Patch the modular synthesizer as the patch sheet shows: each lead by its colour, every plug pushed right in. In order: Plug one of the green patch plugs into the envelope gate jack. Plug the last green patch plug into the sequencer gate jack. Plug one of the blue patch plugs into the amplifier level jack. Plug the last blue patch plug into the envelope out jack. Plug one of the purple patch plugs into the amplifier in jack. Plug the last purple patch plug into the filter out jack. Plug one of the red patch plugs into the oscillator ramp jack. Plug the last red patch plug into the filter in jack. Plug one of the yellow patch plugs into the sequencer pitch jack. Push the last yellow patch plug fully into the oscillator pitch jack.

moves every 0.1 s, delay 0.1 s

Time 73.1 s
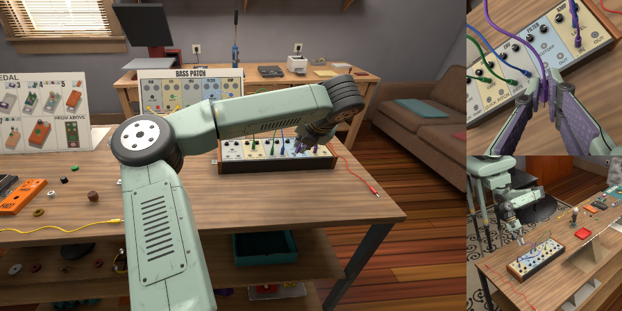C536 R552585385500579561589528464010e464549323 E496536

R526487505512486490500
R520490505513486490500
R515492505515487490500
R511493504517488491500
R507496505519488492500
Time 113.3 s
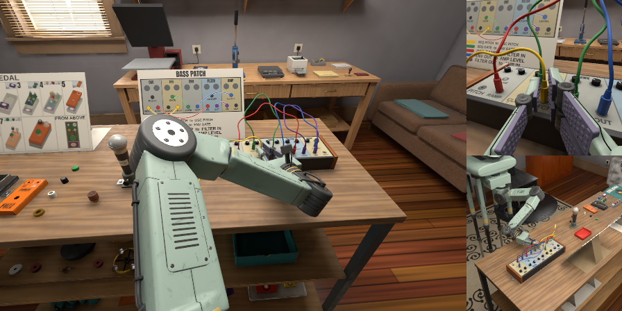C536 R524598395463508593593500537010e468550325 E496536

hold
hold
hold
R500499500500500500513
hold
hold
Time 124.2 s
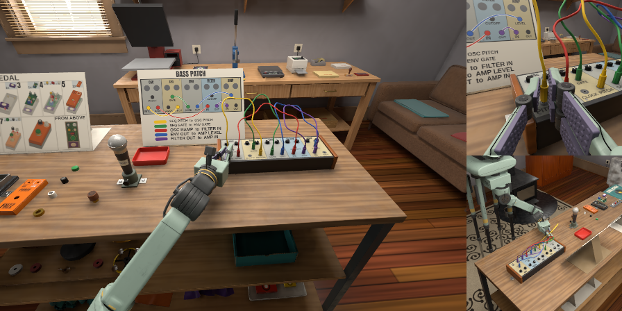C536 R493597393532507594595501468010e427632268 E496536

R500512501
hold
hold
R500506502
R500503502
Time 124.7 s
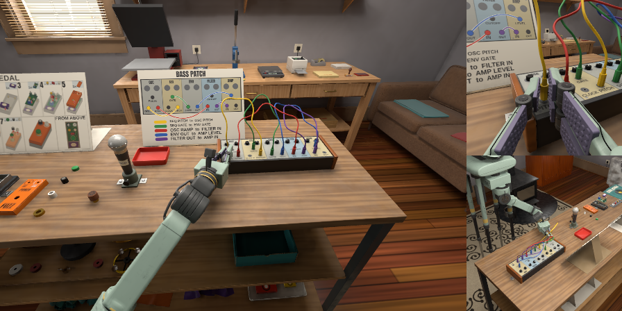C535 R493598393532506594595501468010e428633267 E496536

R500502501
R500501501
hold
hold
hold
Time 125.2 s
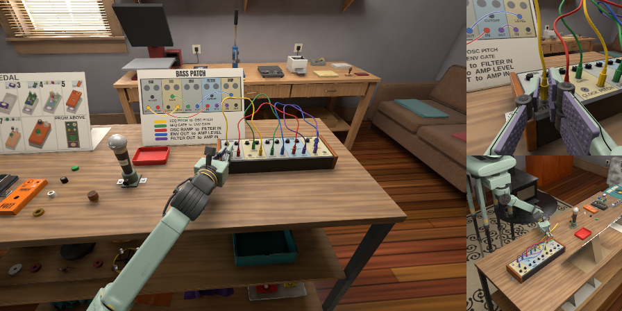C536 R493598393532508594595500468010e427632268 E496536

R500504501
R500506501
R500509501e500501497
R500511501
hold
R500512502
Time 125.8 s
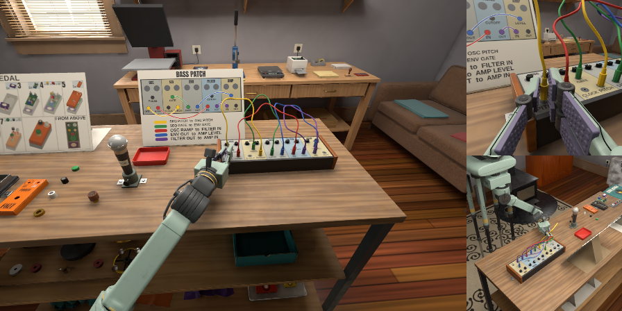C535 R493598393532506594595501468010e428633267 E496536

hold
hold
R500503501
R500497501
R500495501
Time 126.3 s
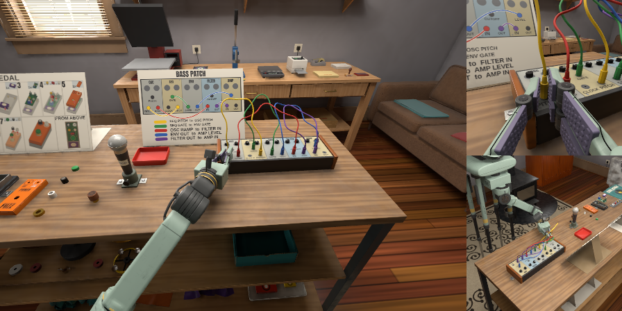C536 R493600393532507594595500468010e427633267 E496536

R500494500
hold
R500496500
hold
hold
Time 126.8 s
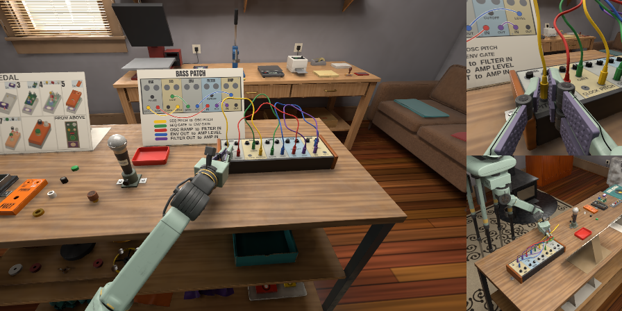C536 R493599393532510594595500468010e426631268 E496536

hold
R500504500
R500506500
R500508501
R500508501
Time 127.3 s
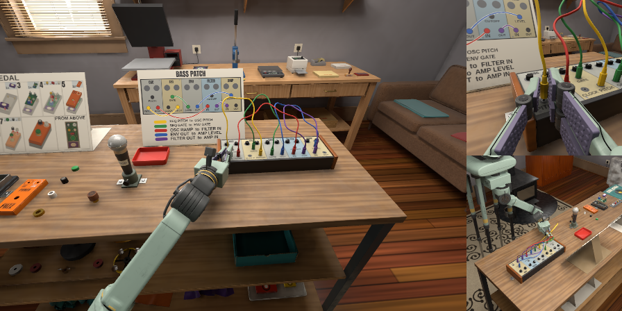C536 R493598393532507594595500468010e427632268 E496536

R500508501
R500507501
R500504501
R500502501
R500501501
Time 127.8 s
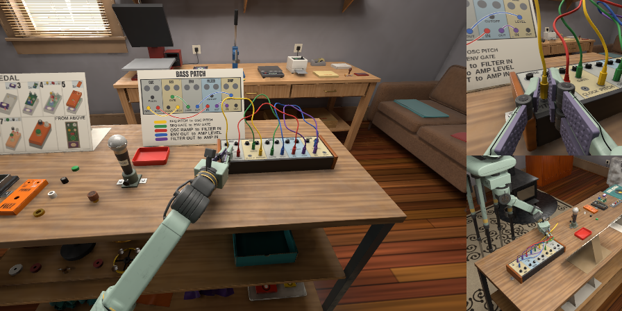C536 R493599393532507594595500468010e427633267 E496536

hold
hold
R500501501500500500510
R500501501500500500508
hold
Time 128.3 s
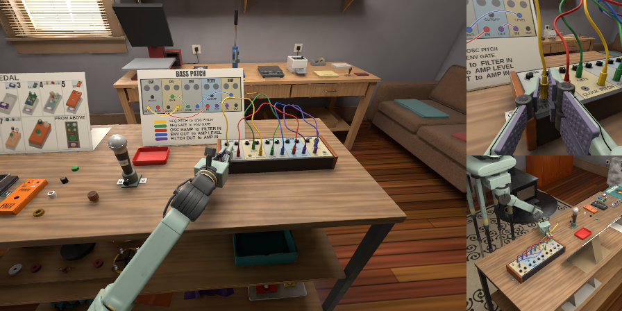C536 R493599393532508594595500468012e427632268 E496536

hold
R501498500
R501495502
R501495503500500500482
hold
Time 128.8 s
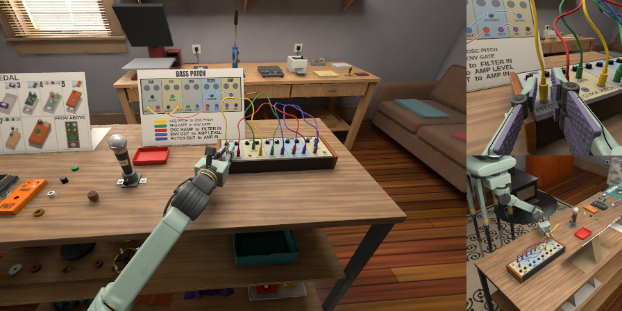C536 R494598393532508594595500468018e427631269 E496536

hold
hold
hold
hold
hold
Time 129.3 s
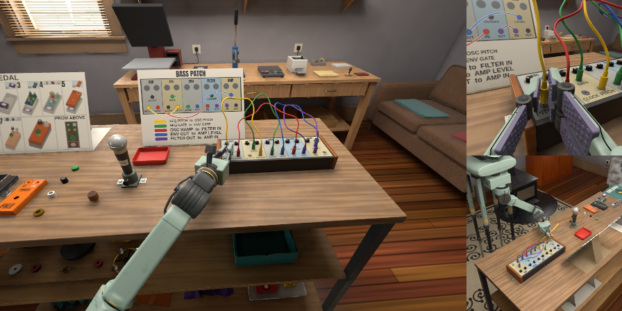C536 R494597394532508594595500468010e427631269 E496536

hold
R500504500e499499498
R500507500
R500510500
R500511500
R500512501
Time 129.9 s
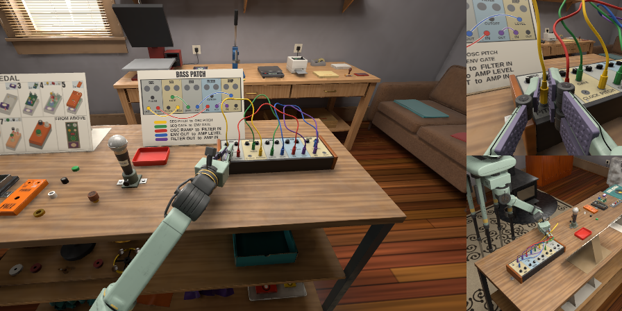C535 R494598394532506594595500468010e428633269 E496536

R500509500
hold
R500508501
R500506501
R500503501
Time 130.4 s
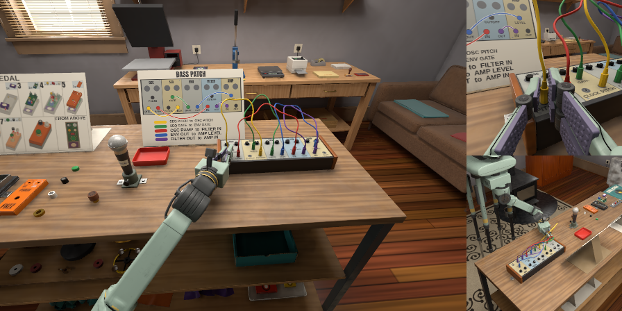C535 R494599394532506594595500468010e428633268 E496536

R500501500
R500500500
hold
hold
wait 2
R500499500
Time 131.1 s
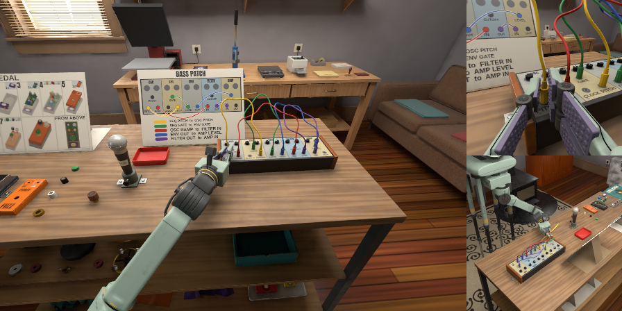C536 R494599394532508594595500468010e427632269 E496536

R500498500
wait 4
R500497499
hold
hold
R500497499
hold
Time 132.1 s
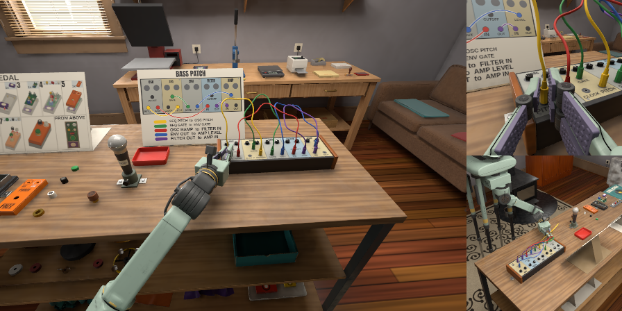C536 R494598394532509594595500468010e427631269 E496536

hold
hold
R500497499
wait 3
R500494499
R500490499
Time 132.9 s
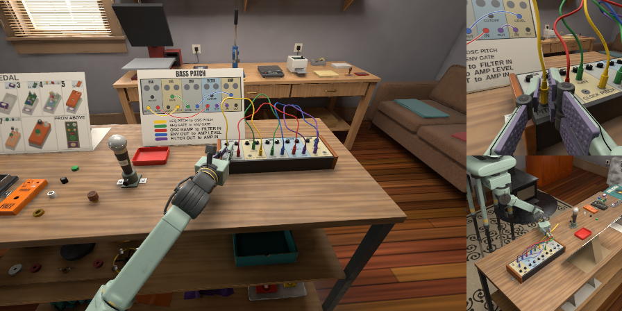C536 R494598394532509594595500468010e427631269 E496536

R500488499
R500490500e495490505
R500494501
hold
R500500500
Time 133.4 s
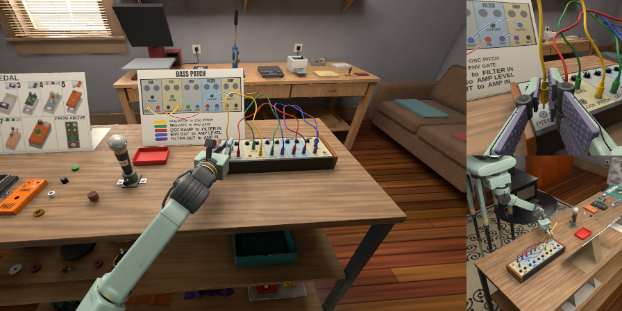C536 R494592394532508594595500468010e425627271 E496536

hold
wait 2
R499502501
R499503501
hold
hold
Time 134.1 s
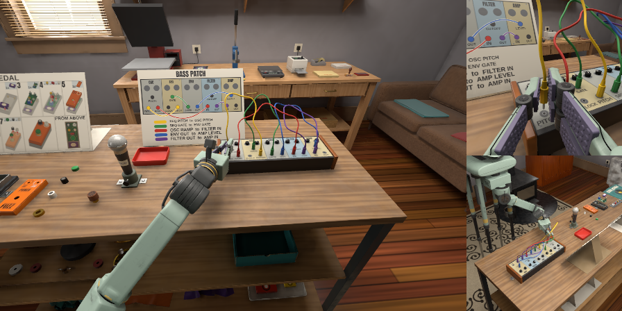C536 R494593394532508594595500468010e425628271 E496536

hold
R500501499
R501503499
R501503499
R500503500
R499505500
R499507500
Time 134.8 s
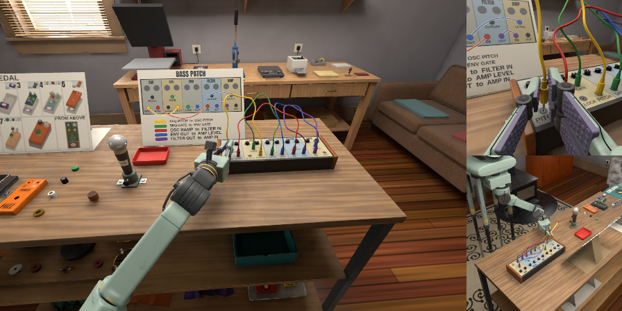C536 R494594393532508594595500468010e426629270 E496536

hold
hold
hold
R500507500
R500511500
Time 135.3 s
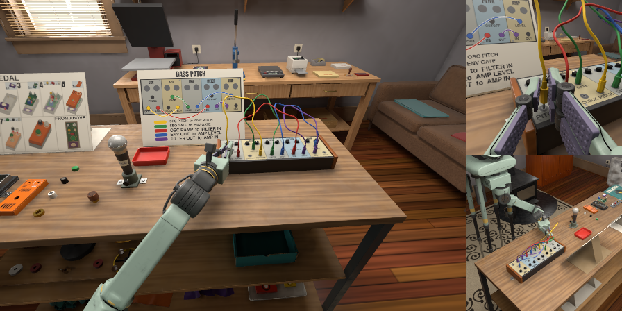C536 R494596393532507594595500468010e427631269 E496536

R500515501
R500515501
R500513501
R500514501
hold
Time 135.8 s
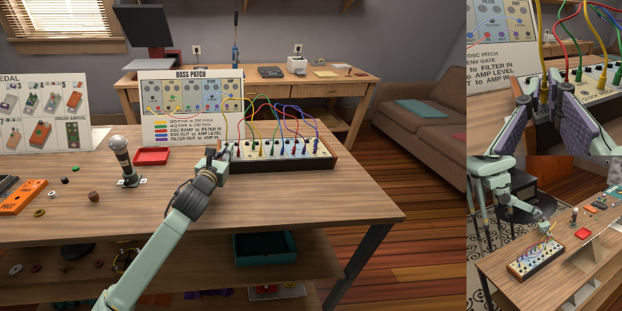C535 R494598394532505595595501468010e428634268 E496536

hold
R500507501
R500504501
R500502501
R500501501
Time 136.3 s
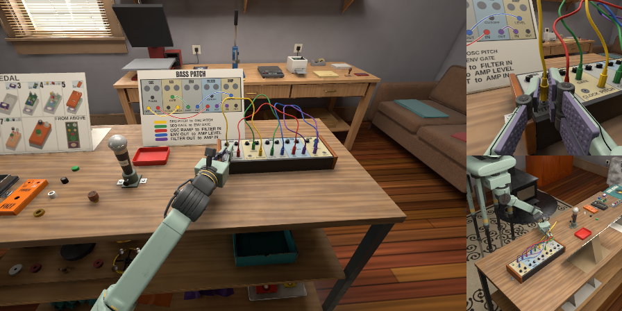C536 R494598393532507594595500468010e428633268 E496536

hold
hold
hold
R500501501499500500510
R500499501499500500508e497496502
R501495501e497494504
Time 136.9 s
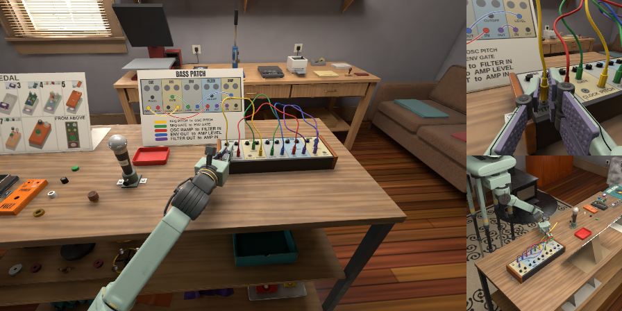C536 R494598394532509594595500468011e427631269 E496536

R501491500e497494505
R501493500e498496503
Re500499501
hold
R500500500501500500489
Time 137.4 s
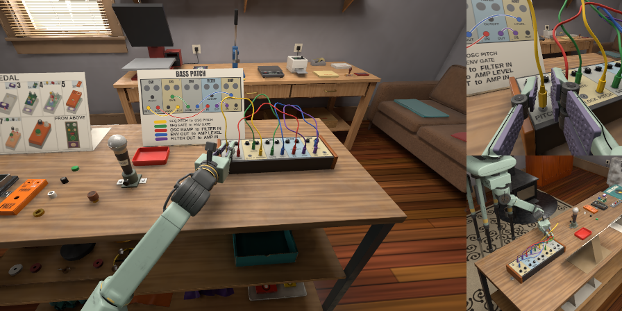C536 R494596394532509594595500468018e426629270 E496536

hold
hold
hold
hold
hold
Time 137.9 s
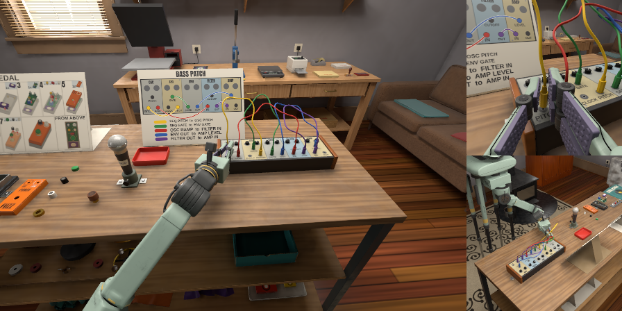C536 R494595394532508594595500468009e426630270 E496536

hold
R500501500499500500497
hold
hold
hold
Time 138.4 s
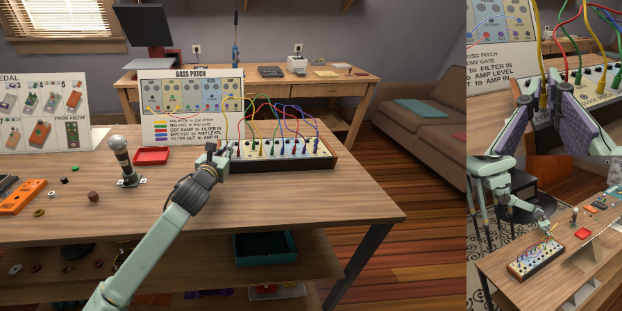C536 R494595394532508594595500468008e426630270 E496536

hold
R500504500
R499507500
R499510500
R499513501
R500514501
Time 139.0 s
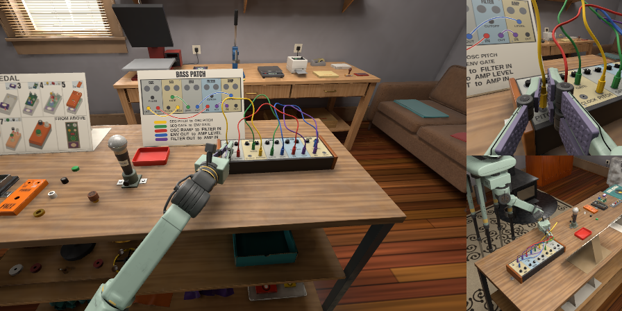C535 R494596394533507594595500467008e427631270 E496536

R500516502
hold
hold
R500513502
R500510502
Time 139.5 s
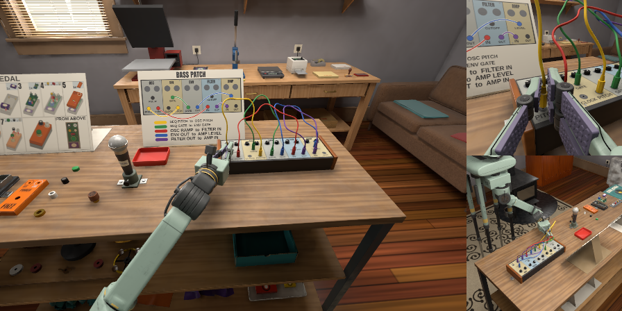C535 R494596394533505594595501467008e428633269 E496536

R500508502e495493502
R500506502e495493502
Re497495501
hold
hold
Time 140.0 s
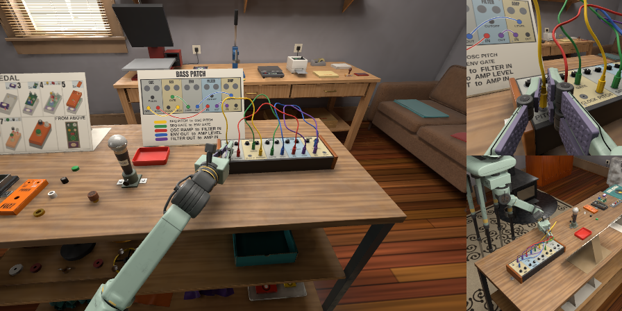C536 R494596394533507594595500467008e427631270 E496536

hold
R499507502
R499509502
R499511503
R499513503
R499513503
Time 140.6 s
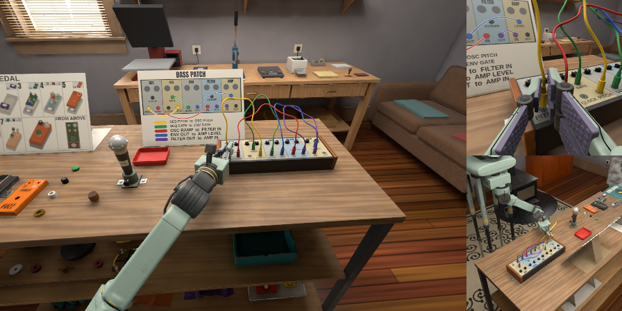C535 R494596394533506594594500467008e427631270 E496536

R499513503
hold
hold
hold
hold
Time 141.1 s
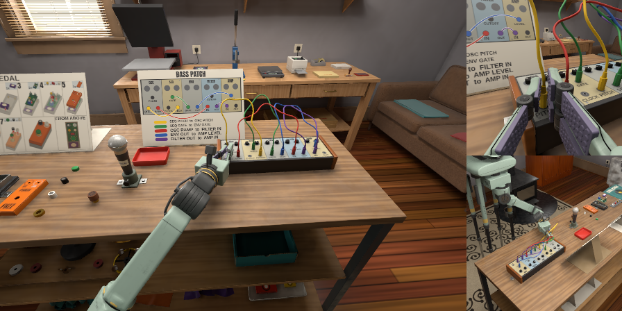C535 R494597394533507594594500467008e427632269 E496536

hold
hold
R499506501
R499503501
R499501500
R499499500
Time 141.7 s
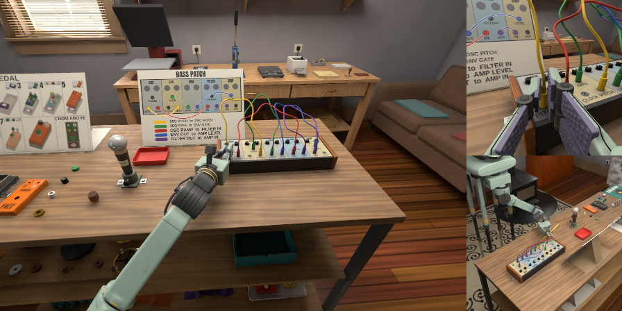C536 R494597394533507594594500467008e427631269 E496536

hold
R499499499
hold
hold
hold
R499499499500500501515
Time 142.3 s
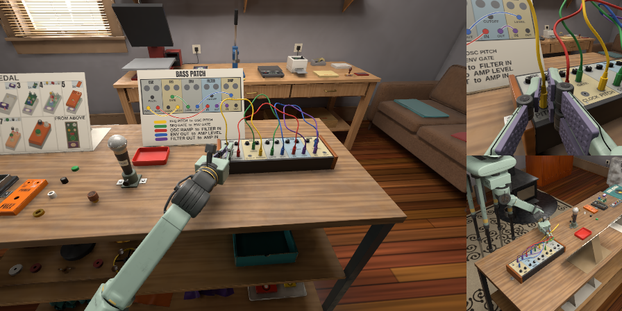C536 R494597394533509594595499467008e427631270 E496536

hold
hold
hold
hold
hold
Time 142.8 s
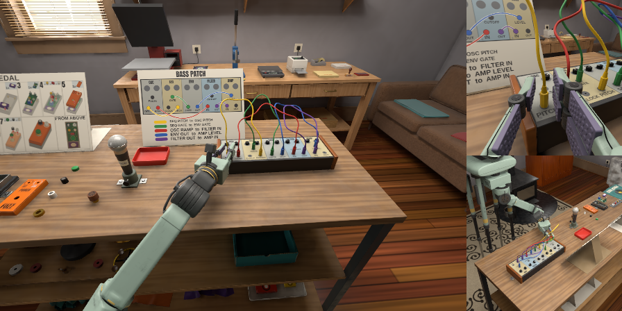C536 R494597394532509594595500467023e426630270 E496536

R498498493
R494495481e494500484
R490490474496499501500e485486483
R489484473489497504500e475462493
R490481478482496506540
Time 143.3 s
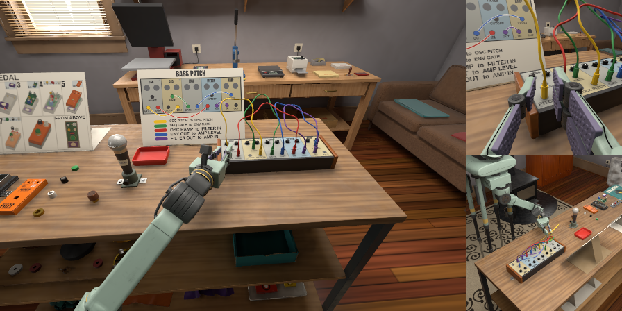C536 R490592384530517594595500470023e420623264 E496536

R491478486479495506540
R494474492478493505540
R496470495477491504540
R499469497478489503540
R502468499479486501540
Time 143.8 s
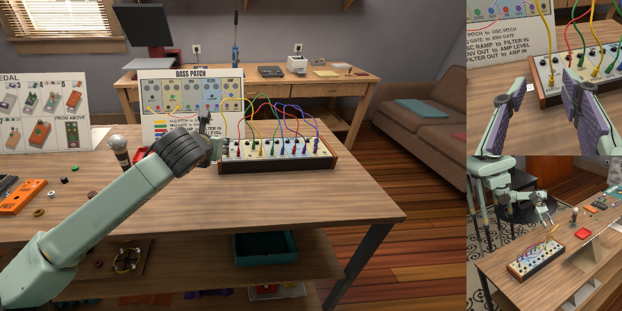C536 R486580379516552584598499482053e413592275 E496536

R504470499481487501540
R504475498484490502540
R502478496489493503540
R500482494495496502537
R499488495
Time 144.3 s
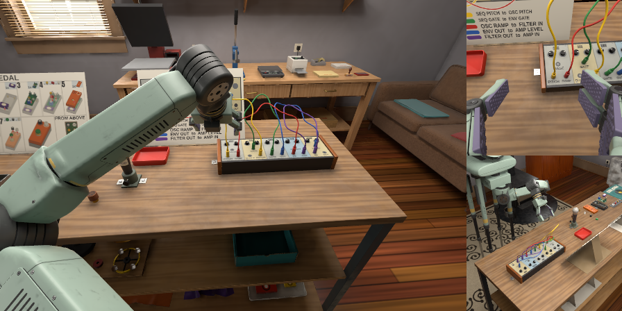C536 R488566377499574567600500501097e421562290 E496536

hold
hold
R500500501
hold
hold
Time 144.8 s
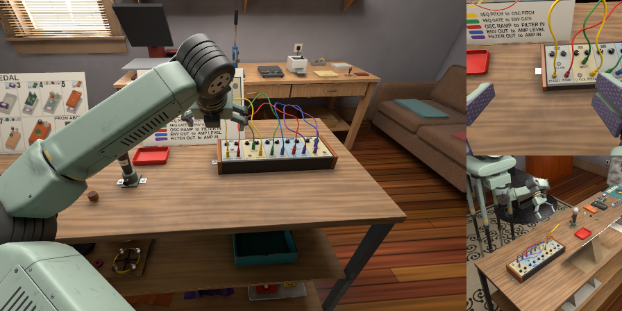C536 R488564377499574567600500501120e422560291 E496536

hold
hold
hold
hold
hold
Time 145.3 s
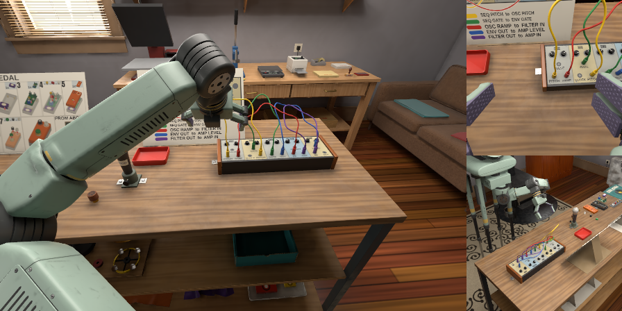C536 R488564377499574567600500501120e422560291 E496536

done
